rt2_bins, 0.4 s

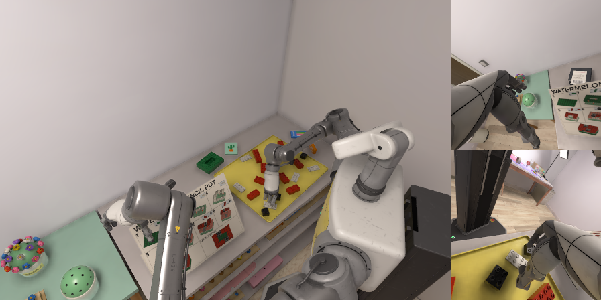R 336 -251 852, 0 0 -100, -24 97 0, 26, tips 15 21 122, 17 81 123, 7 47 80, -11 43 71. L 606 296 1238, 0 0 -100, -100 0 0, 104, tips 9 10 133, 25 -112 135, 6 -113 135, -11 -113 131. Base. Camera 198 563 1913, 31 -67 -68, -91 -41 -1

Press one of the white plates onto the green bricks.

0 125 129 120 128 127 133 191 128 128 128 128 128 128 128 128 128 128 128 128 128 128 128 128 128 128 0 128 128 128 128 128 128 128 128 128 128 128 128 128 128 128
